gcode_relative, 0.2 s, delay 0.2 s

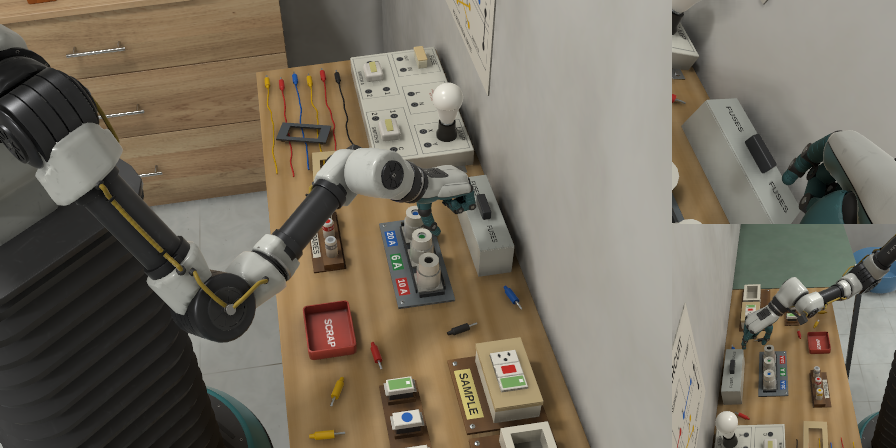R 504 -449 123, 17 -20 -97, 96 -20 21, 38, tips 15 10 124, 15 84 125, 6 43 74, -10 40 66, -22 39 59. Base. Camera -320 -1013 1093, 50 51 -70, 66 -74 -7

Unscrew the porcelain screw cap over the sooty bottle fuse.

G91 G1 X-19.3 Y0.4 Z-9.4 A4.4 B2.6 C-13.6 S38.2
